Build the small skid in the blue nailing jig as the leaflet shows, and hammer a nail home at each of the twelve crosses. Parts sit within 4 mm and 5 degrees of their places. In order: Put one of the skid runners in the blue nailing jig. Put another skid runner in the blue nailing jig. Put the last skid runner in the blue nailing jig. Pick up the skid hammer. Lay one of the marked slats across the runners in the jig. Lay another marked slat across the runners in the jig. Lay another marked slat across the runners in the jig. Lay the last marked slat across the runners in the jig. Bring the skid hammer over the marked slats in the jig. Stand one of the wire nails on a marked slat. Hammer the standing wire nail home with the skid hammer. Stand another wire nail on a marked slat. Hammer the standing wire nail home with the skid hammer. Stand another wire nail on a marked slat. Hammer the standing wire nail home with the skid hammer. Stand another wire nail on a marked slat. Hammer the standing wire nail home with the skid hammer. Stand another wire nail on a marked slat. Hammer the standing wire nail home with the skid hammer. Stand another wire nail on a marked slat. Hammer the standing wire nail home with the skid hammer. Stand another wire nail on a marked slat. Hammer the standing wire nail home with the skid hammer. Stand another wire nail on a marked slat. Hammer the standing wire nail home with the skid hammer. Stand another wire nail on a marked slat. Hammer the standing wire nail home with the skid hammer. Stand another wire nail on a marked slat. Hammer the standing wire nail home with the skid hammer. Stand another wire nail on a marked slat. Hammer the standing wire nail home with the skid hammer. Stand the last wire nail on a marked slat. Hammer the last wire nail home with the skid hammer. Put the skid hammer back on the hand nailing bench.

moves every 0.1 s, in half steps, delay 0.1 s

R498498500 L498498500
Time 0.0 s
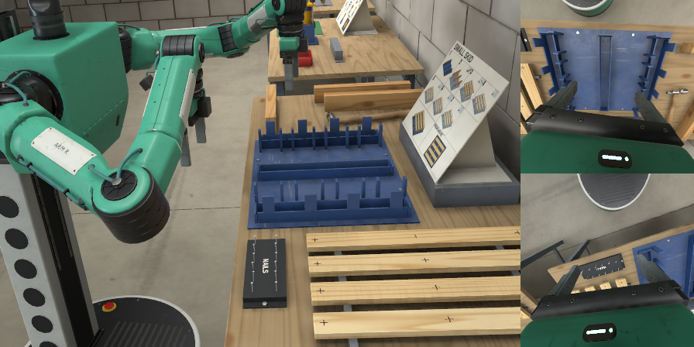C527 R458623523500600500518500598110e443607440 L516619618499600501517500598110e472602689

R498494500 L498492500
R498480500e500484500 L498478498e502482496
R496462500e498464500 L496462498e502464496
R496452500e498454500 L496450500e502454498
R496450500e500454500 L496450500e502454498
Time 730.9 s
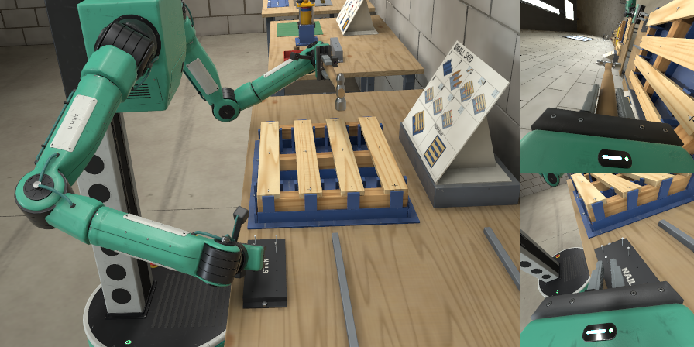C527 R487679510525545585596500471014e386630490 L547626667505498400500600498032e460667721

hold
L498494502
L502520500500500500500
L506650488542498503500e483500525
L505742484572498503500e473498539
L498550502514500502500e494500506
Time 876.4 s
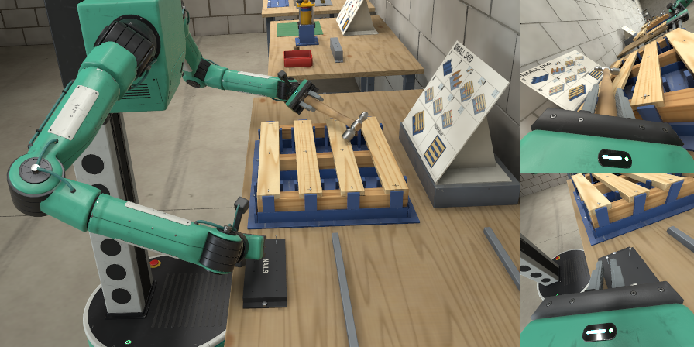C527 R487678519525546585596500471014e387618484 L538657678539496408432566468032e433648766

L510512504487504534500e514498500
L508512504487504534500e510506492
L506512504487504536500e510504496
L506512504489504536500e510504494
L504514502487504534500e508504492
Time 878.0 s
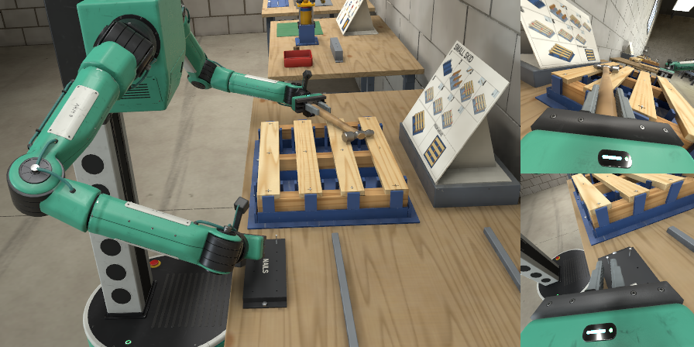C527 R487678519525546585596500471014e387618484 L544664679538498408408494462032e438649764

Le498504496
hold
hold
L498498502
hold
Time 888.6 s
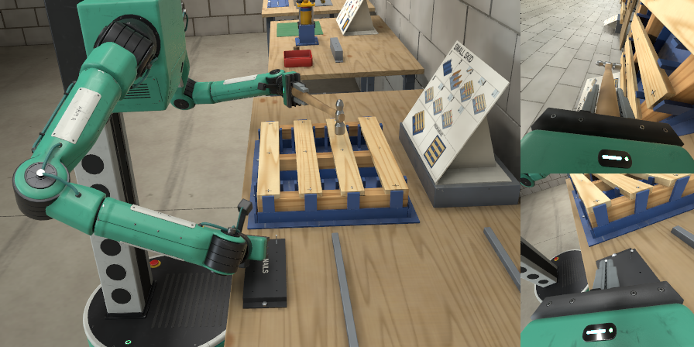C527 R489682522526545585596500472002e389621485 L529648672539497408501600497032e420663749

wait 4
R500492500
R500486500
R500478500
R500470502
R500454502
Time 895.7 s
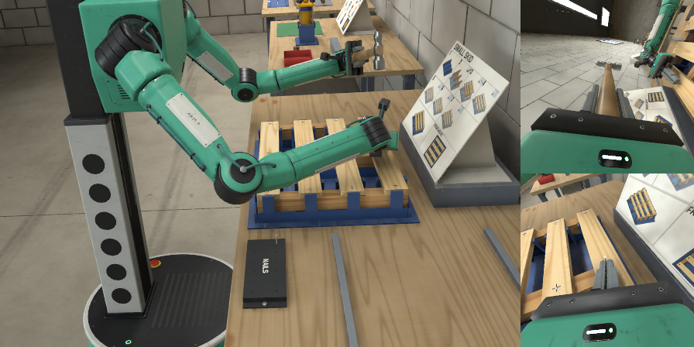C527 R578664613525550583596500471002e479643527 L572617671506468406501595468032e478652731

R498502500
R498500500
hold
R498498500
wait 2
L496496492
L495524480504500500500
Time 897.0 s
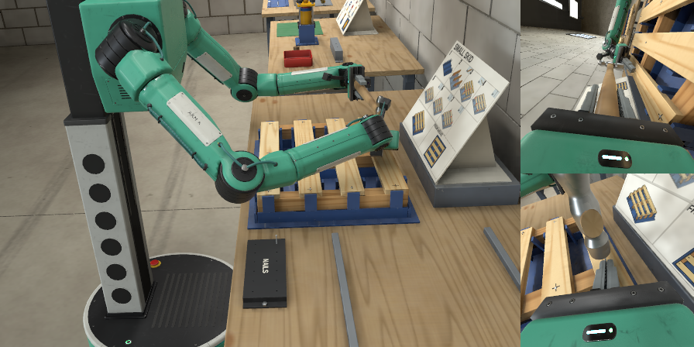C527 R578665613524551582596500471002e480642527 L573637666506487401500599487034e477652731

L489416518468502497500e505504482
Le505506484
hold
hold
R500498500
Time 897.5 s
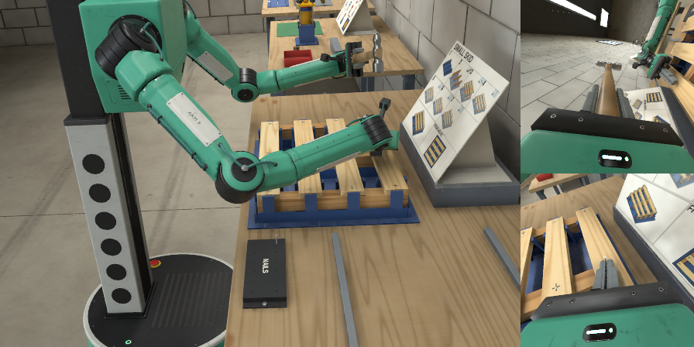C527 R578665613524551582596500471002e480642527 L572618670505468405501595468032e478653731

R500500500
R500500500
hold
hold
R498498500
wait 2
L502492494
L506518486502498498500
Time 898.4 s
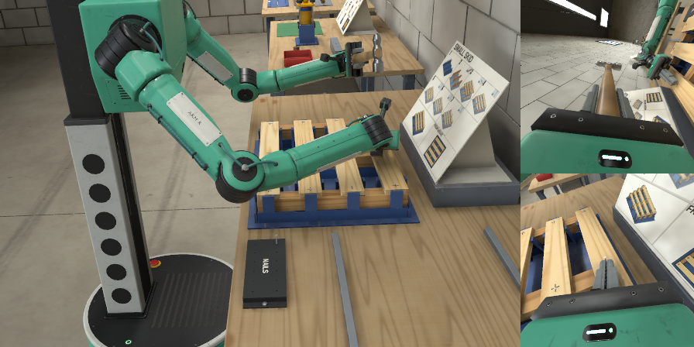C527 R578665613525552582596500471002e480642528 L572618670505468405501595468032e478653731

L511648470544498500500
L511742468572500503500
L500554498514500502500
L489296532432500496500e503506480
L485296533438500494500e506500486
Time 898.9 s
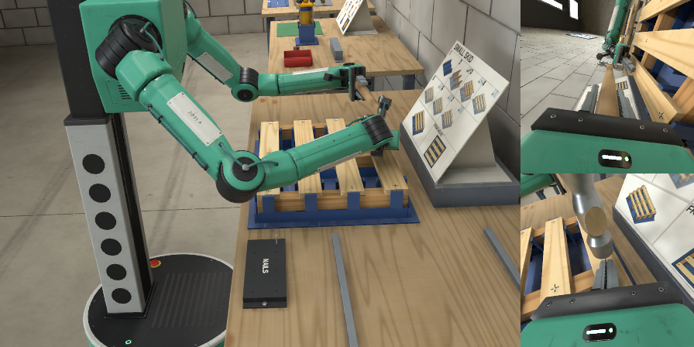C527 R579665613525552582596500471002e480642528 L574637666506487401500599487033e478652731

R496498498 L489418516470500497500e505504482
L496492502490500500500e504506486
L500496500e506502490
Le506500490
Le506500490
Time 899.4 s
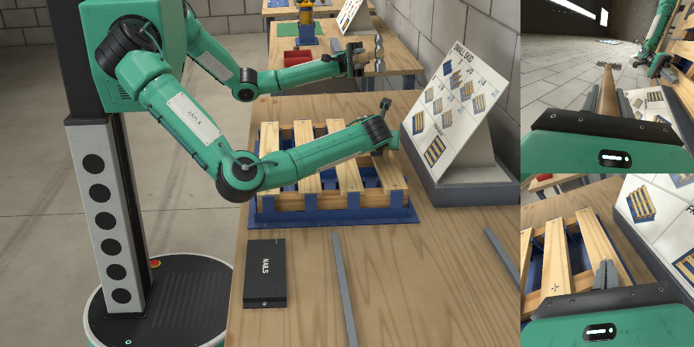C527 R579665613524551582596500471002e480642528 L573618669506468405502595468032e478652730

Le506502488
Le506502488
R496494500 Le506502490
R494492500 Le506502490
R494496500 Le506502490
R496502500 Le506500490
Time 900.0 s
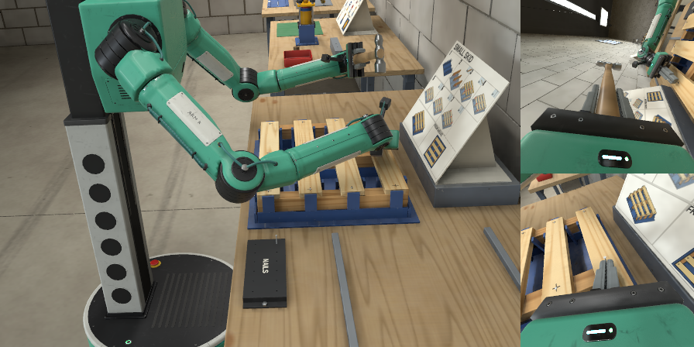C527 R578664613525552582596500471002e480642527 L573618669506468405502595468032e478652730

R496504500 Le506500488
Le506502488
Le506502490
R498498500 Le506502490
Le506502490
Le506502490
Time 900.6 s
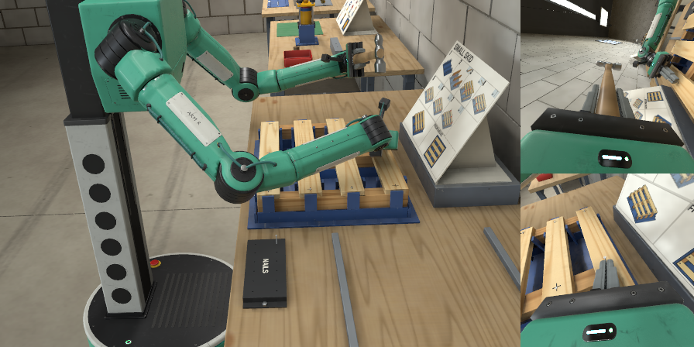C527 R578665613525551582596500471002e479642527 L573618669506468405502595469032e478652730

Le506500490
Le506500488
Le506502488
Le506502490
Le506502490
L494494494e504504488
L491518484502500500500e500504492
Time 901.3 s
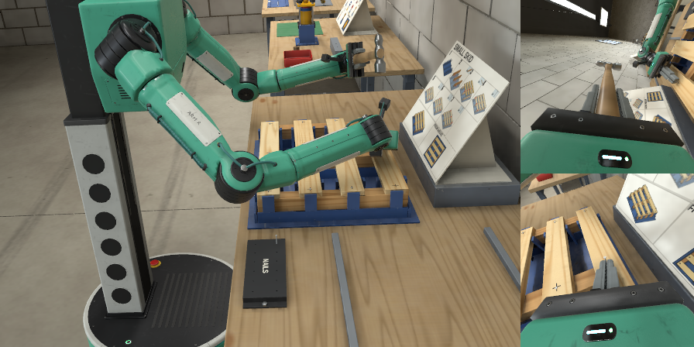C527 R578665613525552582596500471002e480642527 L573618669506468405502595468032e478652730

L501648470544500502500e500496512
L509740472572500503500e507488518
L500552502514500502500e502498502
L489298530434500496500e501510472
R496498500 L485296531436500494500e505508474
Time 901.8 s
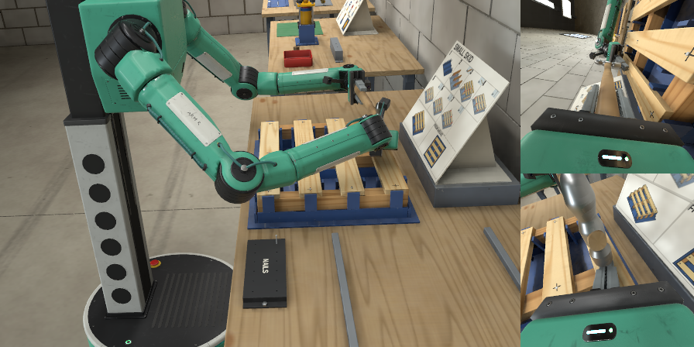C527 R578664613524552582596500471002e480642527 L573644665506494400500600494033e477652732

L488416514e505508476
L498490502490500500500e504506486
R500498500 Le506500490
Le504500490
Le504502490
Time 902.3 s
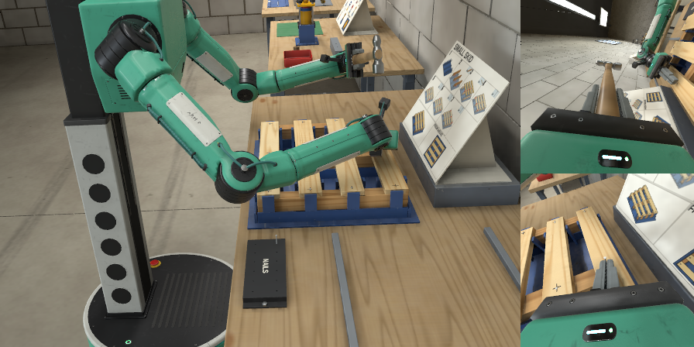C527 R578664613524552582596500471002e480642527 L572619669506469405502595469032e478653730

Le504502490
Le506502490
L502492496494500500500e510500486
L506518488502500502500e512498488
L513648474544500502500e508490508
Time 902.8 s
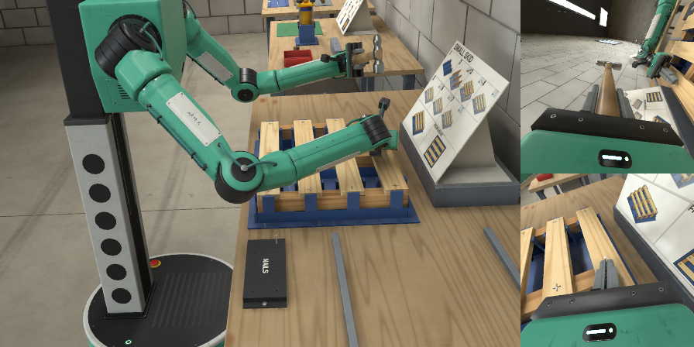C527 R578664613525552582596500471002e480642527 L572619668506469405502595469032e478653730

L513742474572500503500e509486518
L500554504514500502500e502496504
L487296530434500496500e501510474
L483294529438500494500e503508474
L486418512468500497500e503508476
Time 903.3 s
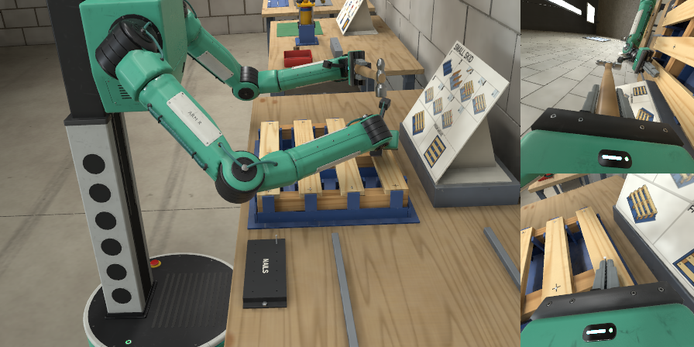C527 R578664613525552582596500471002e480642527 L573621668506474404501596474032e478651732

Le504506486
Le506502490
Le506502490
Le506502488
hold
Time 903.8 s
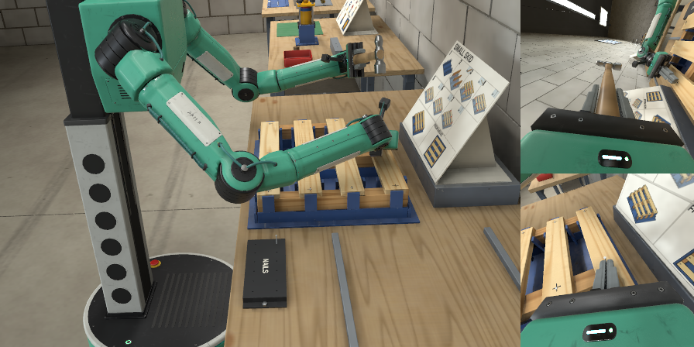C527 R578665613525552582596500471002e480642527 L573618669506469405502595469032e478652730

L496492494
L496518488502500500500
L505648476542500503500
L513740476572500504500
L500550500512500502500
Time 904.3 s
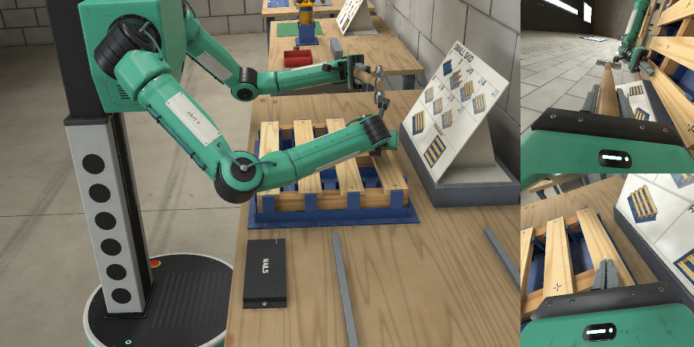C527 R578664613525552582596500471002e480642527 L573640665506491401500600491032e478652731

L487296526432500494500e501510480
L483292527438500494500e505504484
L486414514468502497500e505504482
Le504504486
L500496500494500500500e504502490
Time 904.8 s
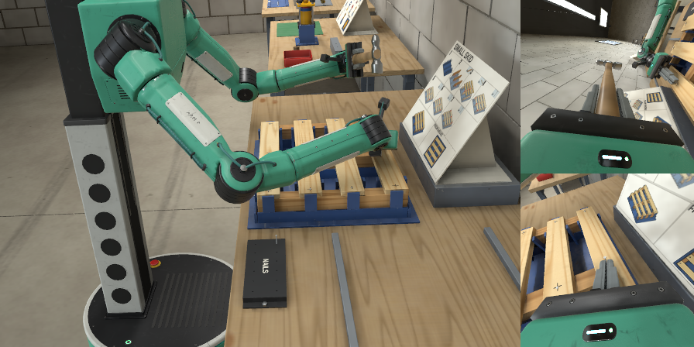C527 R578665613525552582596500471002e480642527 L572618668505468405502595468032e478652730

L498494500e504502490
Le504502490
L498494500e506500488
L502494500e510498488
L508518496502500500500e512496492
L513648478544498502500e508490508
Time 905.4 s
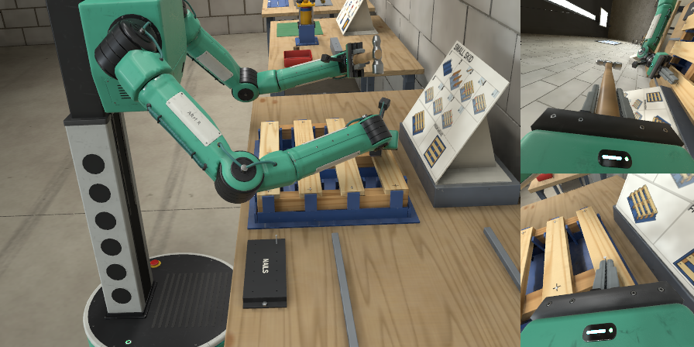C527 R578665613525552582596500471002e480642527 L573618669505469405502595469032e478652730

L513738470572498503500e508486514
L500550496512500502500e502498500
L487296528432500496500e503512472
L485296529438500496500e505508474
L488416514e505506478
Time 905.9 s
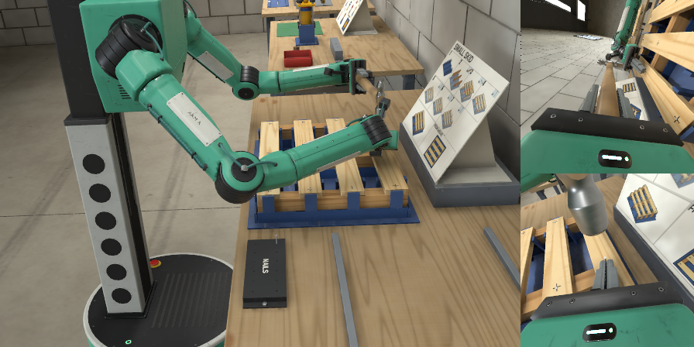C527 R578665613524552582596500471002e479642527 L574628667506480402501598480032e479651731

L498492502490500500500e506504486
Le506502488
Le506502490
Le506502490
Le506502490
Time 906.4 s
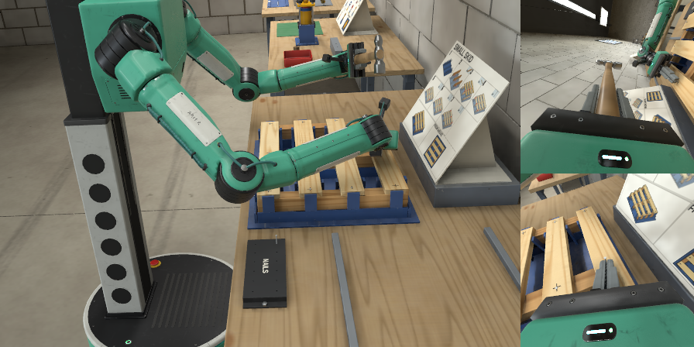C527 R578665613525552582596500471002e480642527 L573619669506469405501595469032e479652730

Le506502490
L498490500e506500488
L498514496500500500500e506500492
L505644476540500501500e504494508
L511738466570500502500e508488514
L500552494514500502500e504498500
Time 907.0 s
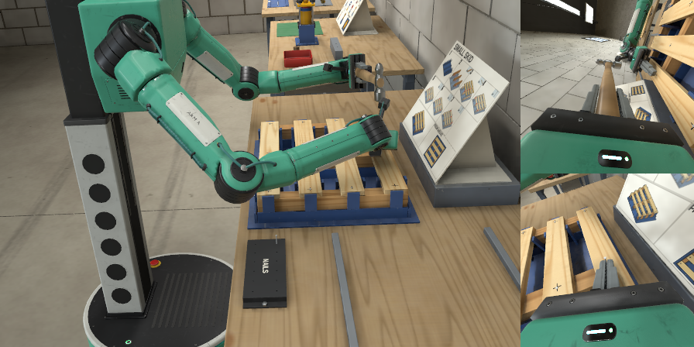C527 R578665613525552582596500471002e480642527 L574640665505489401501599489032e479651731

L489296530434500498500e501510474
L485294531436500496500e505508472
L489414516466500497500e505508476
Le503506484
Le506502488
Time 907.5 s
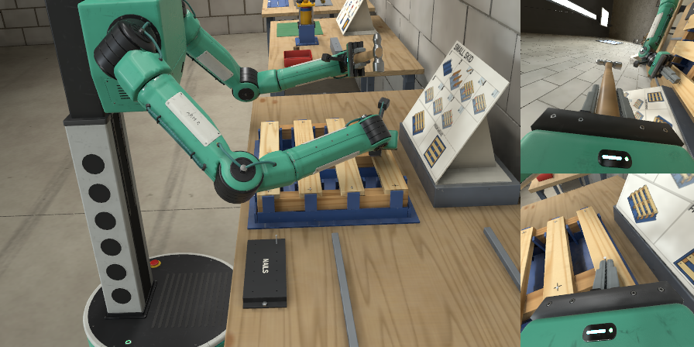C527 R578664613525551582596500471002e479642527 L573618669506467406501595468032e479652730

Le506500490
Le506502490
Le504502490
Le504502490
L496494498e504502490
Le504502490
Le506502490
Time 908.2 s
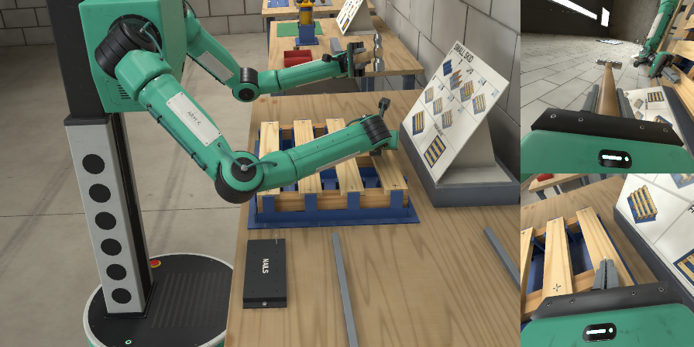C527 R578664613525551582596500471002e480642527 L573618669506468406501595468032e479652730

Le506502490
Le506502488
Le506500488
L498494498e506500488
L498494496496500500500e508500488
L501576482522500501500e504498504
L503726468568500502500e501492520
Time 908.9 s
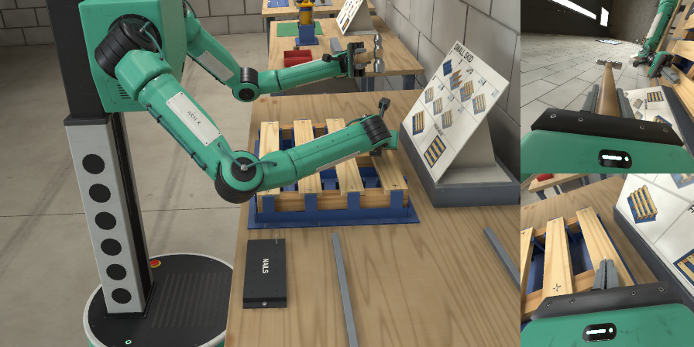C527 R578664613525551582596500471002e480642527 L573619668506470405501595470032e479652729

L499670484550500502500e498494514
L497398518464500499500e503504482
L493274528426500499500e511508466
L491354520448500496500e509508468
L496470506486500500500e503508478
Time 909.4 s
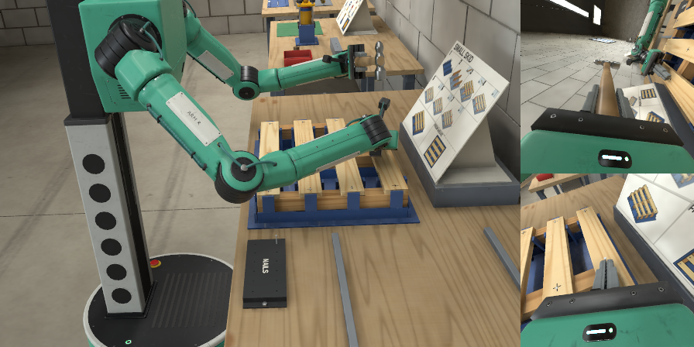C527 R578665613525552582596500471002e480642527 L573618668506471405501596471032e479651731

L500496502
L498494500492500500500
hold
L496494498490500498500
hold
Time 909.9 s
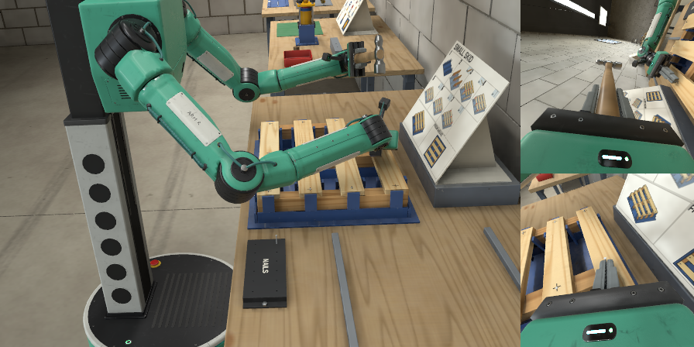C527 R578665613525552582596500471002e480642527 L573618669506469405501595469032e479652729

L498496500
hold
L496494500
L496492502492500500500
L498574488518500501500
L503724466568500502500e499488526
